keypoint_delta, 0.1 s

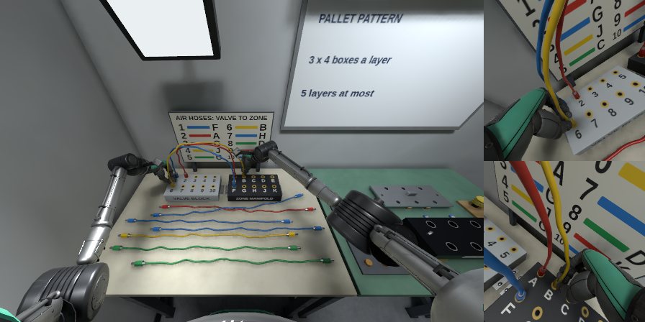R 14 531 548, -18 98 -4, -22 0 98, 2, tips 15 36 124, 24 55 126, 6 51 124, -10 40 63, -21 39 56. L -319 529 485, 18 98 -1, -8 0 -100, 3, tips 15 -38 125, 24 -55 126, 7 -57 126, -10 -40 61, -20 -39 55. Base. Head 0 40. Camera 617, 0 65 76, 100 0 0

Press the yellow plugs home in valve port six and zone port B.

R500501500499501505501501496t501509498i498494498m500498499r500500497l500501499 L500501500500501505500501496t501487496i499506498m499509496r500500498l500500498 B500500500
